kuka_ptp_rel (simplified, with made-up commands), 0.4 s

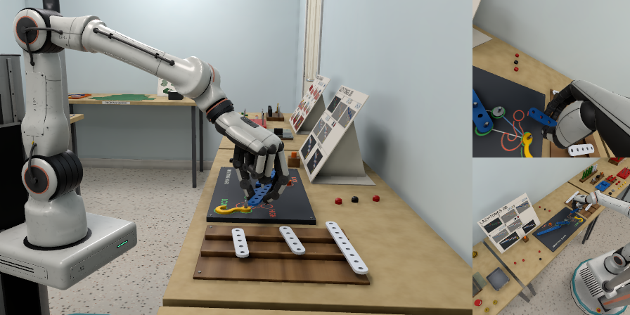R joints -8 -5 115 -15 35 -1, 606 82 63, 5 0 -100, 100 6 5, 19, tips 22 45 176, 34 85 178, 9 86 177, -14 60 80, -31 60 72. Torso joints 300. Base. Camera 937 -797 372, -40 89 -24, 91 41 1

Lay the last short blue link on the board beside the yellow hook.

PTP_REL {A1 -11.88, A2 -1.70, A3 1.70, A4 -22.14, A5 6.31, A6 30.46}
GRIP(4.9)
